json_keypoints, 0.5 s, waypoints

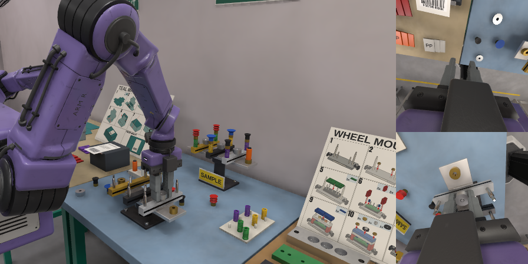R 392 -196 96, 0 1 -100, -100 9 0, 27. L 352 193 171, 0 0 -100, 3 -100 0, 28. Base. Camera -80 -779 477, 69 67 -27, 70 -71 4
{"right": {"points": [391.8, -196.9, 215.7, 415.6, -198.2, 95.8, 368.7, -194.1, 95.7]}, "left": {"points": [351.8, 192.6, 290.7, 352.5, 168.7, 170.7, 351.0, 216.8, 170.7]}, "base": [0.0, 0.0, 0.000]}

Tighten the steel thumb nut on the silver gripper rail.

{"right": {"points": [391.9, -196.9, 215.7, 421.1, -198.4, 95.7, 363.3, -193.8, 95.6]}, "left": {"points": [351.9, 192.9, 290.8, 352.6, 168.9, 170.8, 351.1, 217.0, 170.8]}, "base": [0.1, 0.0, 0.000]}
